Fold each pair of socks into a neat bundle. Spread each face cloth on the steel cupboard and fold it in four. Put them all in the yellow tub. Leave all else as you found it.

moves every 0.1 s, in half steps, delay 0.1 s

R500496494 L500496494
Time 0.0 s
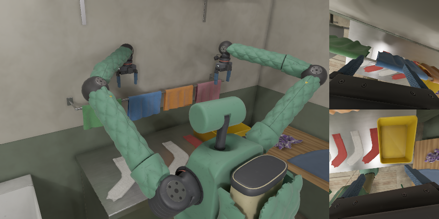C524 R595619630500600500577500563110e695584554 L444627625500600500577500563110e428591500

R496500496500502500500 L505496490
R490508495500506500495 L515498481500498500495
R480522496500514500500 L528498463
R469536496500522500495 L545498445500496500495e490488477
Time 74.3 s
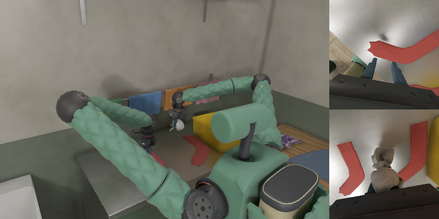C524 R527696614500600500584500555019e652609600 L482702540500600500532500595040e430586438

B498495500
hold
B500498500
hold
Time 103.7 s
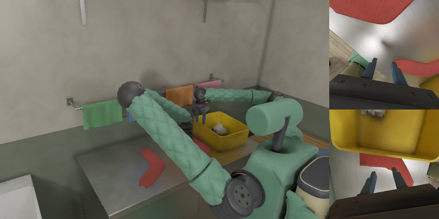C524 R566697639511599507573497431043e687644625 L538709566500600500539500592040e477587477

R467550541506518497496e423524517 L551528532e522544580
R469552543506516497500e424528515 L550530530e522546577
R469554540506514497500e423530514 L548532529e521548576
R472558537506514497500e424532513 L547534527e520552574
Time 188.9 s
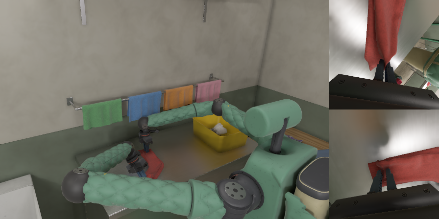C524 R475738607506600504554500416012e598654613 L480735526550584479577446466014e435649416

R501500504
R500500503500500500506 L501496499
R498500504 L499492501
R498500504500500500506 L496488501
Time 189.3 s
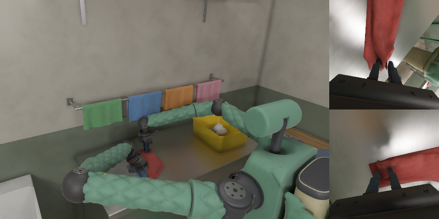C524 R475738608506600504554500416025e598654613 L481734526550584479577445466022e435649415

R500500506 L494486503
R500500506500500500507 L494486503499500501504
R500498506 L494486503e500502538
R498498504 L494486503e500500535
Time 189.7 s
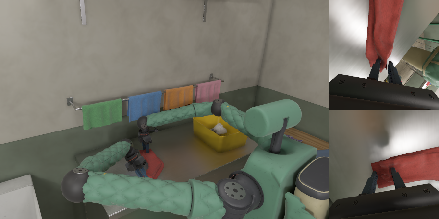C524 R474738609506600504554500416038e598654613 L479732527550584479577446467022e435648415

R501494501 L494486503501496504500
R504486499 L494484503500490508508
R506472497 L491476502498482515500
R507466496 L487470504495478521500
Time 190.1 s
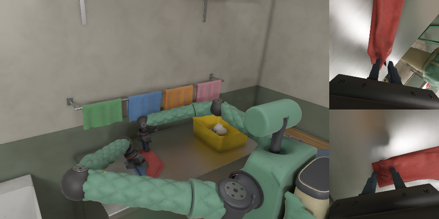C524 R474736610506600504554500416038e598653613 L477728528548586481581449471026e435645413

R509464495 L487468504495474524500
R509466495e475508488 L490474504496474525506e506474530
R510468493499500501500e476508489 L493482504498474524500e506476533
R512468492 L497488503498474524500e504480534
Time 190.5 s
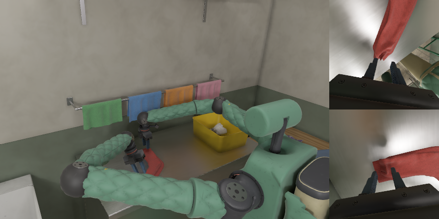C524 R475729609506600504554500416038e599650613 L474723528537592485591461486036e437639412

R520474492 L500496500496470520500e503488533
R526474493500498503506 L504498499498468515504
R537474496498498504500 L507500499499466514500
R545472496 L510502499498468513500
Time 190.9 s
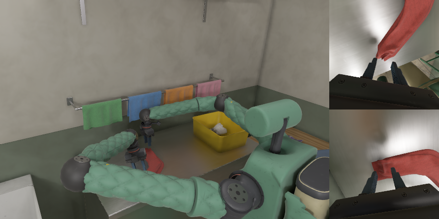C524 R478723608505600504555500416038e604646615 L473721529526596490597475508040e438634411

R557476497497500503500 L511502500498468513500
R562478497497498503500 L514504501498466513506e501490537
R571480497497498503500 L516506499498466513500
R571480497497498503500e538508514 L513504499499468514500
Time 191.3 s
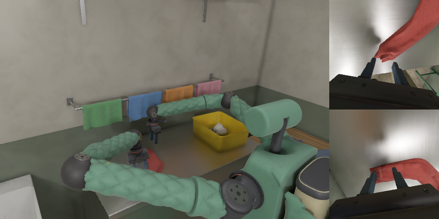C524 R491717607502600502556501417044e620643621 L475722529517598495593485535046e439629411

R574482497 L513506499499468514500
R577482497499498501500 L511506500498466513500e497510544
R575488499499498501500 L510506502500466511500e493528539
R572490499 L508508500500466511500e492526535
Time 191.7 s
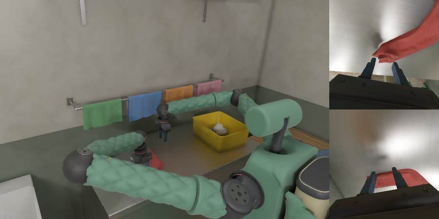C524 R504714607501600501557501418044e631640624 L477723529510599497584493554046e439628412

R572492496497500500500 L507512499500466508500e496514539
R575492496 L508510500500466506500e498504540
R579494497 L508514500501464504500e498506540
R581494499500500500500 L508514500501464504500
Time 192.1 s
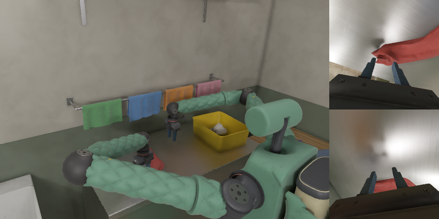C524 R522712607500600500557500418044e650640627 L478725529504600498566499575046e439629414

R582494498 L506518500501466504500
R577496497 L506518500501468504500
R561498498 L503514500501474504500
R541500497 L501508499500482503500e496524537
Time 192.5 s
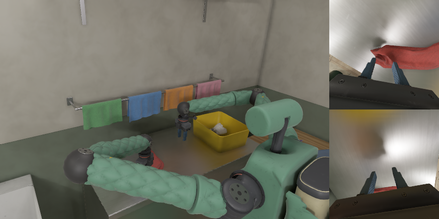C524 R538710607499600500557501418044e666641627 L479729530501600500545500589046e439629415

R521500497 L501506499e494524532
Le496518531
R501500499
hold
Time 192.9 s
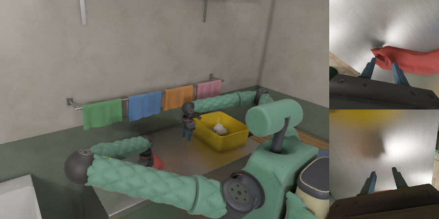C524 R541710606500600500557500418044e668641627 L479730530500600500540500592046e438631416

hold
L503506500
L503512503
L504520504
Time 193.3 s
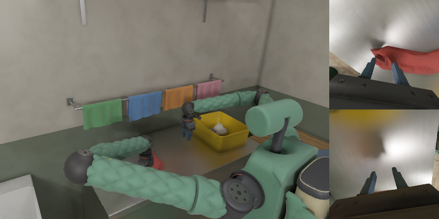C524 R542710607500600500557500418044e668641627 L479730530500600500540500592046e438631416

L505522506500500500504
L505522506
L504516504500498503500
L503510500
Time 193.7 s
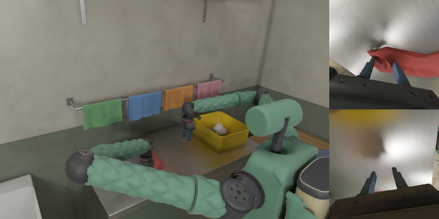C524 R542710607500600500557500418044e668641627 L480735531500600500540500592050e438633419

L503502497500500500500
L501500499
hold
hold
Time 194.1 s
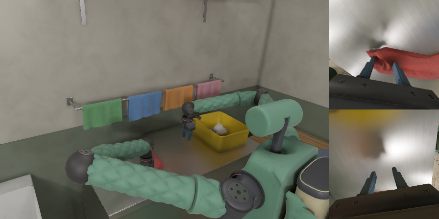C524 R542710607500600500557500418044e668641627 L480735532500600500540500592050e438633419

hold
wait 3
L502500496
hold
hold
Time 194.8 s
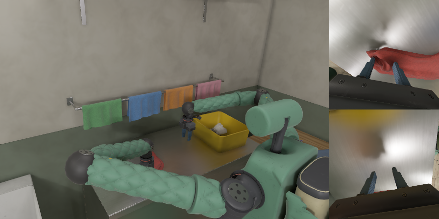C524 R542710607500600500557500418044e668641627 L480736531500600500540500592050e438633419

hold
L503504500
L503512503
L501514501
L501512499
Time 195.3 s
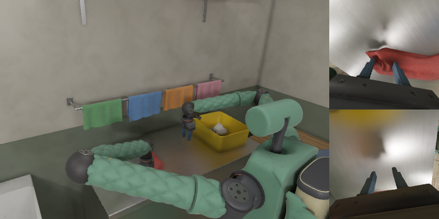C524 R542710607500600500557500418044e668641627 L480737532500600500540500592050e438634420

L503508497
L503506497
hold
L501504499
hold
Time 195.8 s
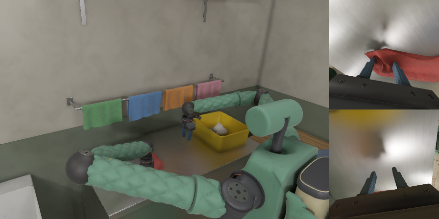C524 R542710607500600500557500418044e668641627 L480738532500600500540500592050e437635420

L501506499
L503506500500500500495
L503504500
L503504500500500500490
L504504502
L504506502501500499495
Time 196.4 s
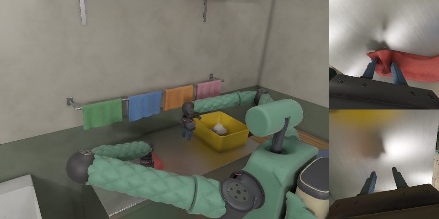C524 R542710607500600500557500418044e668641627 L480738532499600499540501592040e438635421

L504506502
L503504500500500500496
L504504502
L504504502500500500495
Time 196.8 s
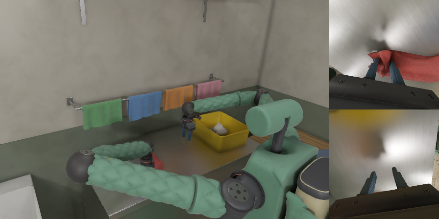C524 R542710606500600500557500418044e668641627 L480738533500600499539501592031e437635422

L504506502
L504506502501500499495
L504504502
L503504500500500500495
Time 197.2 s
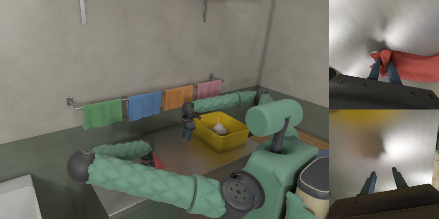C524 R542710607500600500557500418044e668641627 L481738533500600500539501592022e438635422

L503506503
L503506503500500500495
L504504502
L504504502500500500494
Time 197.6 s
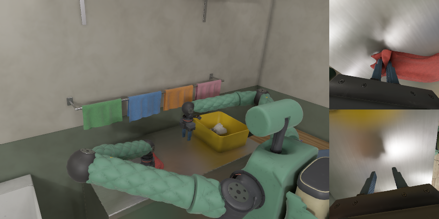C524 R542710607500600500557500418044e668641627 L481738534500600499539501592013e438635423

L503506503500502500494
L503504503
hold
L503506500
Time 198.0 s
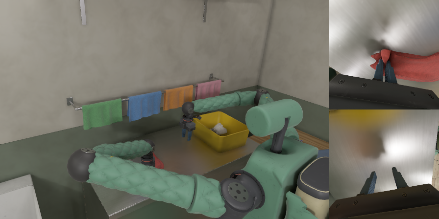C524 R542710607500600500557500418044e668641627 L481738535500600499540501592007e438635424

hold
hold
L501504499
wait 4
L501492501501498499500
L501480507501494499500
L501466516503492500500
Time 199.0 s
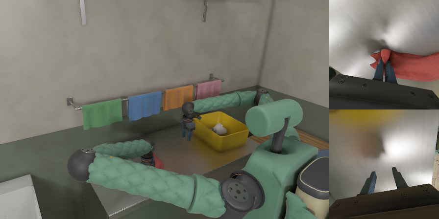C524 R542710607500600500557500418044e668641627 L481737535500600500538500592006e438634424

L501454521503490500500
R503500497 L500452527500484500500e507488543
L502456531500480500500e508486550
L500458538500480500500e509490557
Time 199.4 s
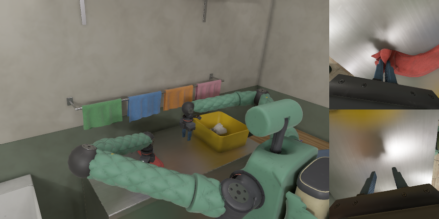C524 R542710606500600500557500418044e668641627 L481728540500600500530500595006e439631425

L500464541500480500500e508496561
L500474535500484500500e506500557
L499482525500488500500
L500492511
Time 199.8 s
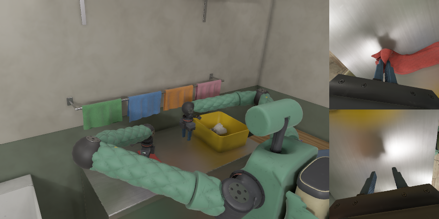C524 R542710607500600500557500418044e668641627 L480721549500600500517500599006e441626432

hold
L503500497
hold
hold
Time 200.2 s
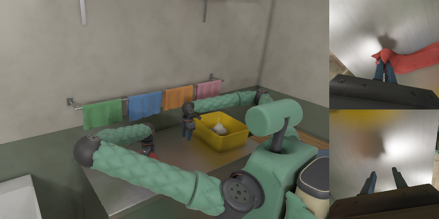C524 R542710606500600500557500418044e668641627 L480721549500600501516499599006e441626432

hold
R503500500500496500500 L500496508500494500500
R504500502500492500504 L499492520500490500500
R507500505500488500500 L499488537500484500500
R508498506500484500507 L498486551500478500500
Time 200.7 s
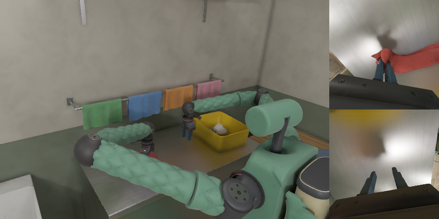C524 R542710607500600500559500420046e669641627 L480720552500600501512499599006e441625434

R508498509500482500500 L498486559500474500500e517502583
R508498509500480500504 L499490561500472500500e519506588
R508496506500478500500 L496494561501474501500e518514587
R508496506500476500504 L496498558501474501500
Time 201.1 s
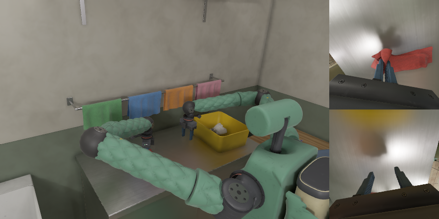C524 R543710609500600500569500428057e670642627 L479717564500600500494500600006e444622445

R507496505500476500500 L496504558500474500500
R507498505500474500504 L498510557500476500500
R507496505500474500500 L499514558501476501500
R507496505500474500505 L499518558501476501500e523532587
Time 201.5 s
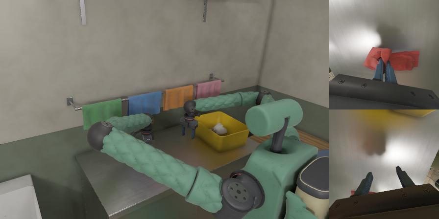C524 R545709611500600500583500444065e673643627 L478718578500600500474500597006e448623459

R507496505500472500500 L499524555500474500500e525536589
R508496506500472500504 L497526552500476500500e524542584
R507496507501470499500 L495530551501480501500e522552583
R505496506501470499506 L495536545503484500500e522554580
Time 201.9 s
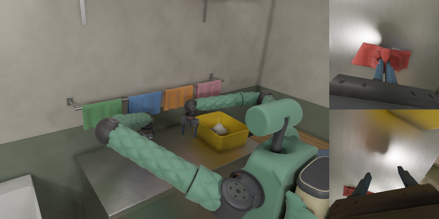C524 R547708613500600500593500462074e675644627 L477723591500600499457501590006e452626471

R504494504500470500500 L494542541503486500500
R504494504500472500500e480512505 L494542535501488501500
R504496504500478500500 L498536524500492500500
R503496500500486500500 L498526515500494500500
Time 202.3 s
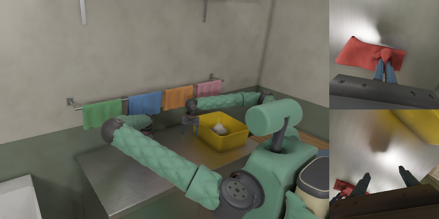C524 R548707615500600500599500483080e676643627 L476732600500600500449500586006e455631480

R500498497500494500500 L498514504
L500504500503498500500
hold
hold
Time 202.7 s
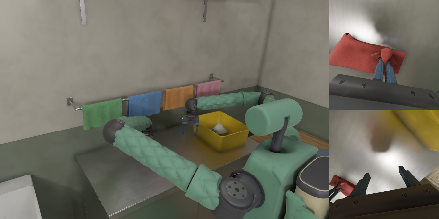C524 R548707615500600500599500487080e676644627 L476734601500600500447500585006e455632481

R500500497
hold
L497500497
R497500494
L497500497
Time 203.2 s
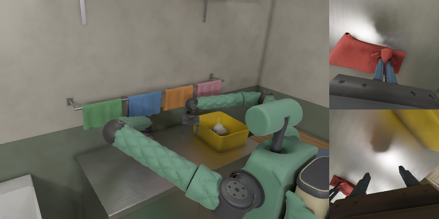C524 R548707615500600500599500487080e676644627 L475734601500600500447500585006e455632481

hold
hold
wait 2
L500500500501500501504
L497500503503500503515
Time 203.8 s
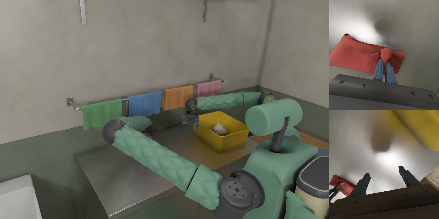C524 R548707615500600500599500487080e676644627 L475734601500600501447500585006e455632481

L497498506503500503500
L497498506503500503511
R500498497 L497498506504502502500
L496498504506502503500
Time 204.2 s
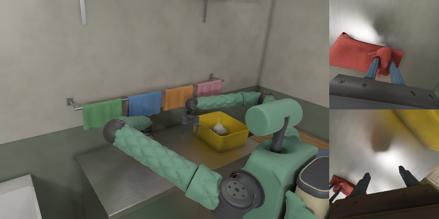C524 R548707615500600500599500487080e676644627 L475734603498600502447497585032e455632481

L493486507507502505500
L493470510508502506508
L500454494504508504500e508506514
L511444471500516500500e501500501
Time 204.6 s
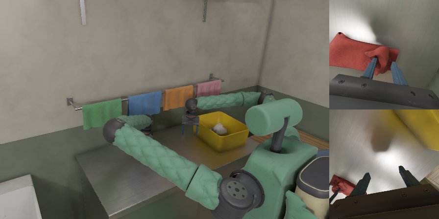C524 R548707615500600500599500487080e676644627 L473730605495600507449491586040e455628479

L520452448496520498500e495502491
L528468433492520497500e490512490
L531488428492518497500e489518491
L531504428493516495500e486526491
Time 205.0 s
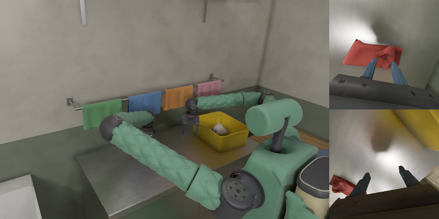C524 R548707615500600500599500487080e676644627 L477721596496600505460494592040e453624472

L531518428494516497500e486530494
L530526432494514497500e487534498
L526526446496512498500e491534508
L519522461497508497500
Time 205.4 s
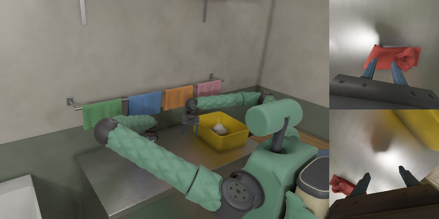C524 R548707615500600500599500487080e676644627 L485725580499600501472499596040e449624463

L511514479
hold
L500500497
hold
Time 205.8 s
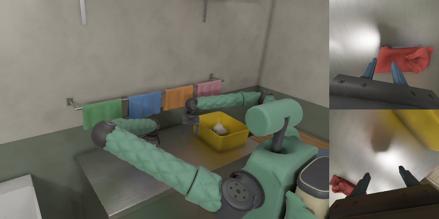C524 R548707615500600500599500487080e676644627 L487727577500600500474500597040e448625462

hold
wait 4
L507504493
L516508491500498500500
L522514491
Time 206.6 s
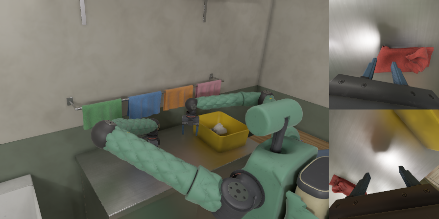C524 R548707615500600500599500487080e676644627 L487727576500600500474500597040e449625462

L523520492500496500500
L516526494
L512530495500496500500
L504528496e504532534
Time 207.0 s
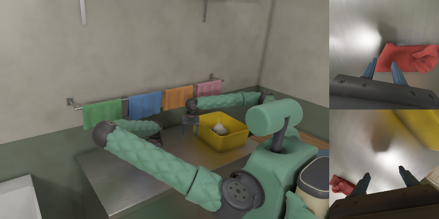C524 R548707615500600500599500487080e676644627 L491731575500600500472500596040e449626464

L502524496
hold
L500504497
hold
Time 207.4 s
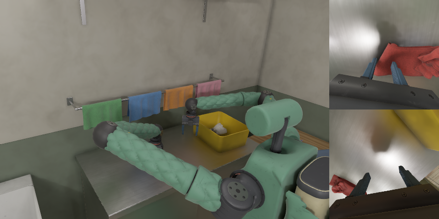C524 R548707615500600500599500487080e676644627 L492736575500600500471501596040e449627465

hold
hold
L500506497
L501510499
L501512499
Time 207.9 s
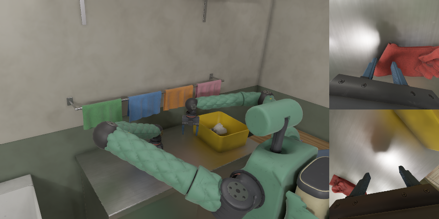C524 R548707615500600500599500487080e676644627 L492737575500600500471500596040e449628465

L500508497
L500506497
L500506497
hold
hold
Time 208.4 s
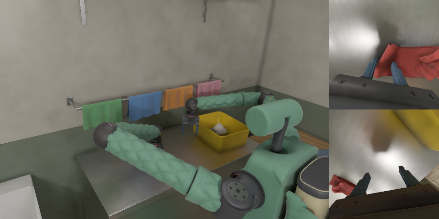C524 R548707615500600500599500487080e676644627 L492738576500600500471500596040e449629466

L500506497
L500506497500500500495
L500506497
L499506499500500500491
hold
L500506497497500500494
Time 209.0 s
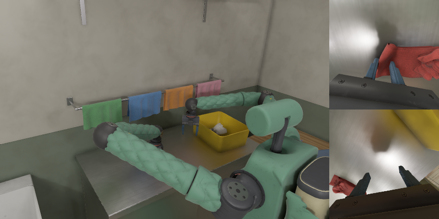C524 R548707615500600500599500487080e676644627 L492738576500600501471499596031e449629466

L499506499
L500508500500500500496
hold
L500506497500500500495
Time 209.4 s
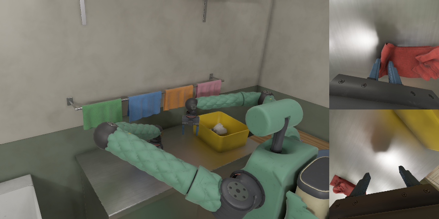C524 R548707615500600500599500487080e676644627 L491738576499600500471499596021e449629466

L499506499
L500506500499500499495
hold
L500508500500500500493
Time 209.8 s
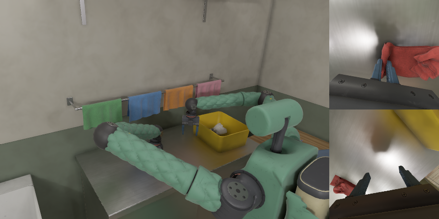C524 R548707615500600500599500487080e676644627 L491738577500600500471500596013e449629467

L500506500500500500493
L499506501
hold
hold
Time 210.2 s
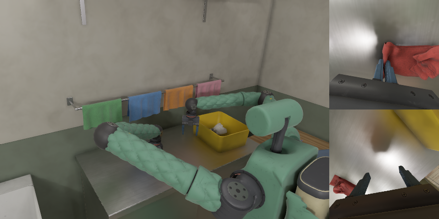C524 R548707615500600500599500487080e676644627 L491738578500600500471500596007e449629467

hold
hold
hold
L502508496
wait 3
L500496497500498500500
L499488499500496500500
L497474503497494500500
